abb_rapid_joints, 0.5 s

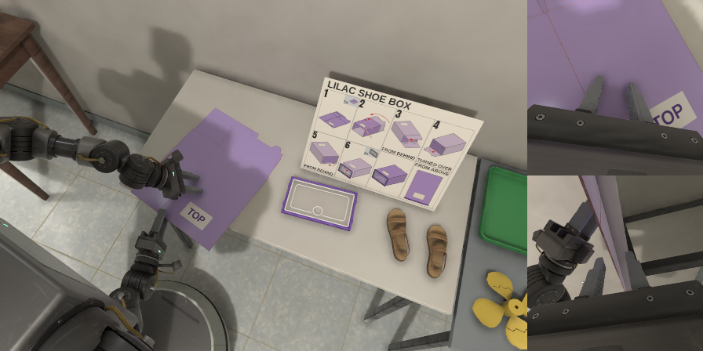R joints -13 -7 -51 67 34 29 -89, 368 73 760, 94 34 0, 0 0 -100, 32. L joints 38 28 -78 98 -20 -44 -115, 499 43 777, 49 -43 -76, -66 -75 0, 36. Torso joints 804. Base. Camera 182 -410 1798, 39 25 -88, 53 -85 -1
T_ROB_R: MoveAbsJ [-13.0,-7.1,-50.9,67.4,33.8,29.0,-88.8], vmax, fine, tool0;
T_ROB_R: g_MoveTo 31.8;
T_ROB_L: MoveAbsJ [37.8,27.5,-78.4,98.0,-19.6,-44.4,-114.6], vmax, fine, tool0;
T_ROB_L: g_MoveTo 35.8;
Set_torso [803.9];
Set_base [0.0,0.0,0.0];

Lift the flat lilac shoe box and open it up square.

T_ROB_R: MoveAbsJ [-10.9,-7.4,-52.5,65.7,35.9,28.0,-86.8], vmax, fine, tool0;
T_ROB_L: MoveAbsJ [38.0,28.7,-77.8,101.4,-22.5,-46.5,-112.3], vmax, fine, tool0;
Set_base [-0.1,0.0,0.0];
